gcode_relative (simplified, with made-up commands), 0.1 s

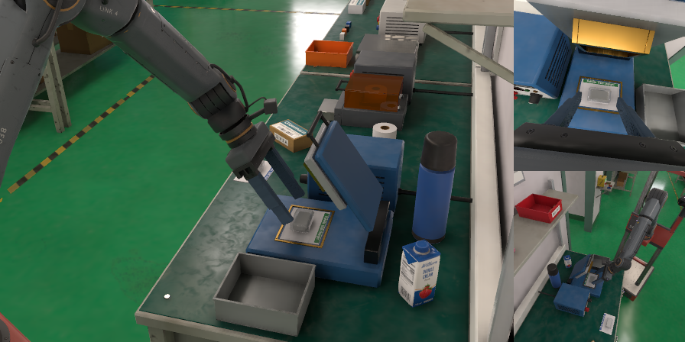R 727 -62 92, 24 -50 -83, -91 -42 -1, 82. Camera -27 -691 746, 62 60 -50, 67 -74 -4

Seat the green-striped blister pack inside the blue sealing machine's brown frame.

G91 G1 X-6.2 Y15.9 Z11.1
